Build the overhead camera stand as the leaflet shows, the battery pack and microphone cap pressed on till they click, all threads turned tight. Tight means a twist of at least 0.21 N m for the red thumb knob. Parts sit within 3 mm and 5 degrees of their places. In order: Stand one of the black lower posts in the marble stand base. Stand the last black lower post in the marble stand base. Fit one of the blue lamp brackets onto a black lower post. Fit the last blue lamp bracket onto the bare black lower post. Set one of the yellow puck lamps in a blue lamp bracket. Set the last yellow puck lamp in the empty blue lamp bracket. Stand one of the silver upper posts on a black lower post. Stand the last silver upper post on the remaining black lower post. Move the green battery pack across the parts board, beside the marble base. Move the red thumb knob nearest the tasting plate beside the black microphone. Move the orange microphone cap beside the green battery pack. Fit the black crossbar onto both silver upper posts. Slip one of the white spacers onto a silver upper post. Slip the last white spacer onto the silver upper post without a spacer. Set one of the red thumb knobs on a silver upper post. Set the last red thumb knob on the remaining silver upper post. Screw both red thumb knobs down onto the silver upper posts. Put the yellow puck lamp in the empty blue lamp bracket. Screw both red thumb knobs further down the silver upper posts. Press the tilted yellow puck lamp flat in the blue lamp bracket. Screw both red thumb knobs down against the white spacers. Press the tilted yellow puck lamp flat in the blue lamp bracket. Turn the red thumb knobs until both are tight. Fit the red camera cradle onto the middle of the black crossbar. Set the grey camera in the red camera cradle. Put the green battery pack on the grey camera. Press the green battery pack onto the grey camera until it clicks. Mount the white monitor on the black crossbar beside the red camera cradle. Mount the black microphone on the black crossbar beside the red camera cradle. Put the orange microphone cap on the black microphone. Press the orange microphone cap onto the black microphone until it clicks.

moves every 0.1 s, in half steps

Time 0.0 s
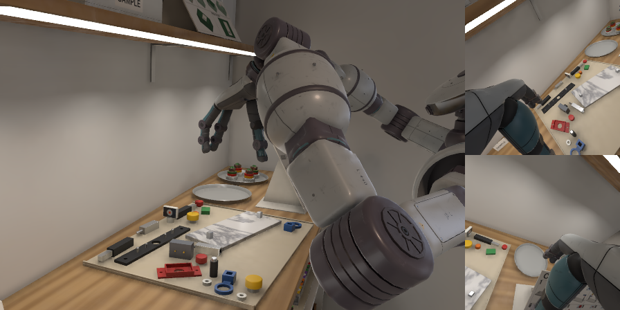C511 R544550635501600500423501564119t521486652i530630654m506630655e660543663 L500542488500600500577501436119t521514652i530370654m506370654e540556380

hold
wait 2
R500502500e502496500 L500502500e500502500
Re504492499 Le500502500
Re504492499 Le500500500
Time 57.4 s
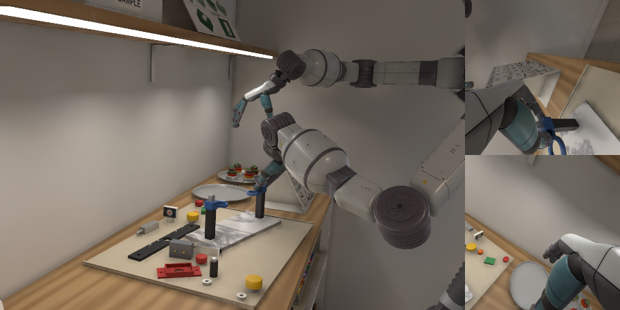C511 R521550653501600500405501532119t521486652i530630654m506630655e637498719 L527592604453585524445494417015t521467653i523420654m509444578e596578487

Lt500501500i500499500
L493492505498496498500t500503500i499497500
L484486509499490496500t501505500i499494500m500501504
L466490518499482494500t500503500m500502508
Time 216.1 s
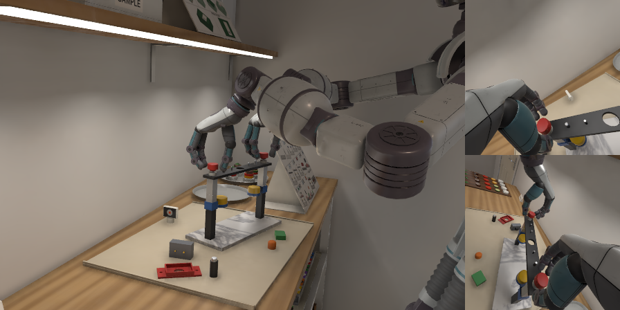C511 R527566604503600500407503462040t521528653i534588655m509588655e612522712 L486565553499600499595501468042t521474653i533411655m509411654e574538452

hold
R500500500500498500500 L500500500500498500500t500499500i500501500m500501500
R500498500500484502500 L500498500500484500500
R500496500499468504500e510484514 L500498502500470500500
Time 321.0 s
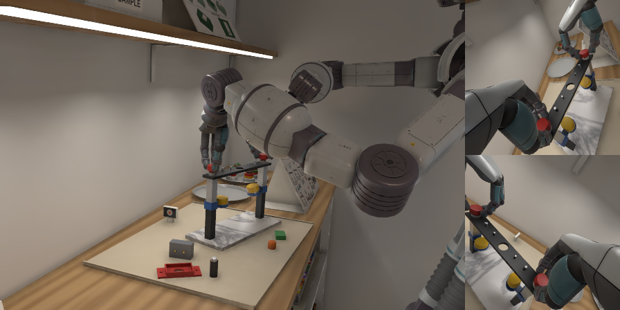C511 R527567604501600499408501539023t521535653i533578655m509578654e597502701 L486566553499600500528500404023t522464653i534422654m509421653e573551464

R500510500502520498500t501504499i500498499m500498499 L498508500500522500500t500497500i500501500m500501500
Rt500499500i500501500m500501500 Lt500501500i500499500m500499500
hold
Rt500499500i500502500m500501500 Lt500501500i500499500m500498500
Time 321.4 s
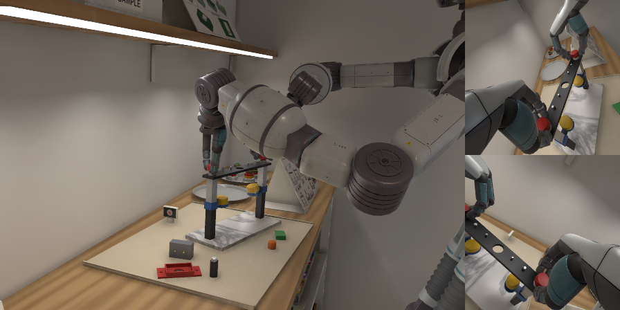C511 R527568604501600500412501547025t521534653i534579655m509579654e595503699 L486567553499600500519500402024t522465653i534421654m509421653e572551465

Rt500499500m500501500 Lt500501500i500499500
R500500500t500498500i500503500m500502500 Lt500503500i500497500m500497500
Rt500494500i500507500m500508500 Lt500506500i500493500m500494500
Ri500508500 Li500493500m500494501
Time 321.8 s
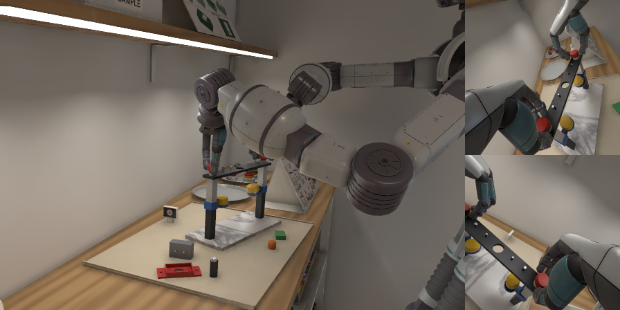C511 R527568604501600500412501547034t521530653i534584655m509585654e595503699 L486567553499600500519500402034t522469653i534415654m509416653e572551465

Ri500505500 Lt499503500
Rt500500501 Lm500498501
hold
Rt500501500 Lm500499500
hold
R500500500500502500500
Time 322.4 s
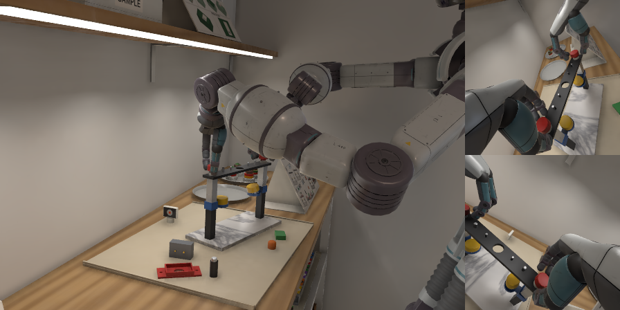C511 R527568604501600500412501547038t521529653i534587655m509588654e595503699 L486567553499600500519500402039t521471653i534412654m509412654e572551465

hold
hold
L502500500500484500500
L502500502500466500500
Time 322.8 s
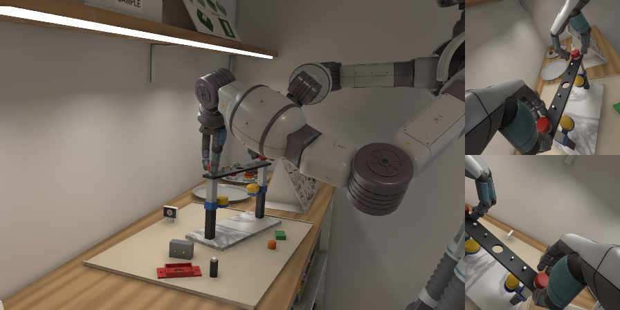C511 R527568604501600500412501548039t521529653i534587655m509588654e595503699 L486567553499600500523500403039t521471653i534412654m509412654e572551464

L502500500500440500500
L500498498500418500500
L500496498500406502500e527520487
L502494500500404502500
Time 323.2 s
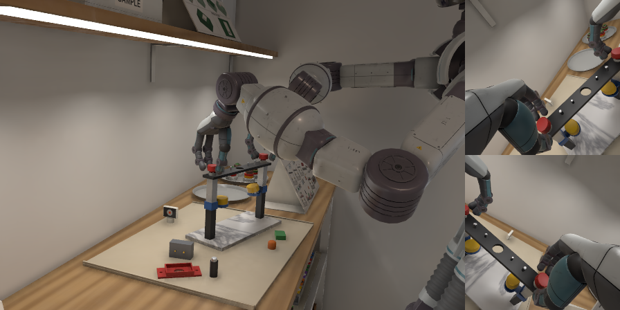C511 R527568604501600500412501548039t521529653i534587655m509588654e595503699 L486566553500600499570500428039t521471653i534412654m509412654e578554460

L502496502500402502500
L499496504500400502500m500501500
L500498502498400502500t500496500i500504500m500504500
L502498502498402502500t500493500i500507500m500508500
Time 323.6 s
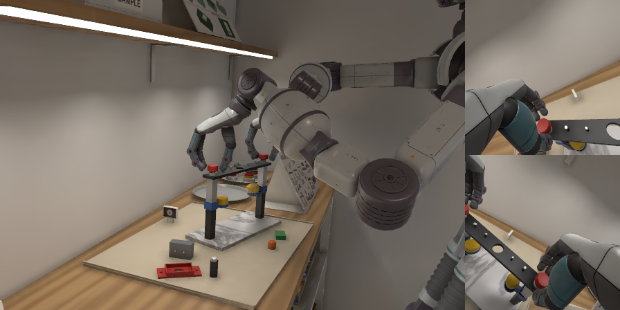C511 R527568604501600500412501548039t521529653i534587655m509588654e595503699 L486566553500600501600500492037t521471653i534413654m509414654e576560468

L502498502498420502500t500491500m500505500
L502500502498444500500t500497500i499505500m500505500
L500500500496480499500t500502500i499500500m500501500
L500500500496512499500t501498499i499501499m500502499
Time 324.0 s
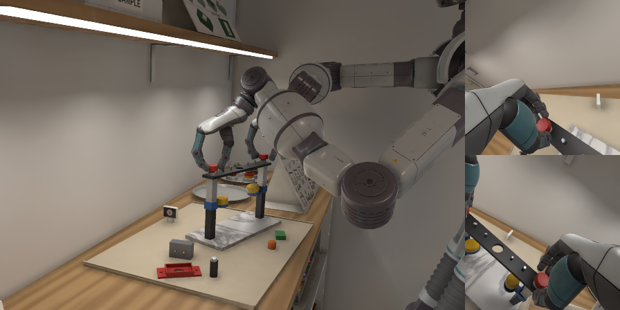C511 R527568604501600500412501548039t521529653i534587655m509588654e595503699 L486565554499600501595501532026t521466653i533419655m509420655e573564479

L500502498498536500500t501492498i500503499m500503498
L500502498500550500500t501491498i500504499m500504498
L500502498500562500500t500491498i500504499m500504499
L498502498500572500500
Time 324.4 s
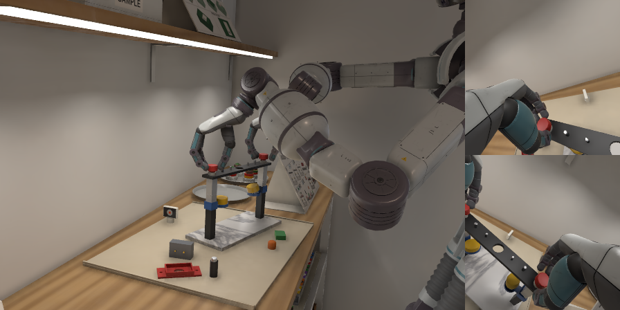C511 R527568604501600500412501548039t521529653i534587655m509588654e595503699 L486565553499600499600501499024t522464652i534420654m509421654e576561471

L498502498502580498500t500491498i499505499m500505499
L500504500502584498500
L500504500502586498500
L498504500502588498500
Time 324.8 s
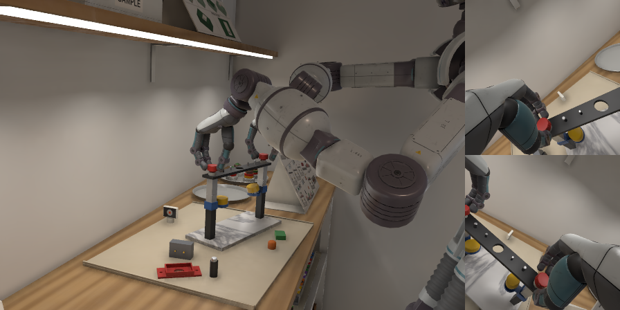C511 R527568604501600500412501548039t521529653i534587655m509588654e595503699 L486566553499600498583500444023t522464653i533421654m509421654e578555461

L498504500502586498500
L498506500502580498500
L498506500502572498500
L498506502502564498500
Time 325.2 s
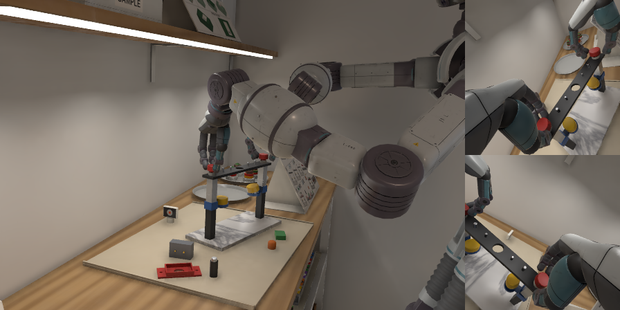C511 R527568604501600500412501548039t521529653i534587655m509588654e595503699 L486566553498600499538500408023t522464653i533421654m509422654e574551462

L500506502500550498500
L500508502500538498500t499492498i500504499m500503499
L500508502500524498500t500497500i500501500m500501500
L500506500t500501500i500499500m500499500
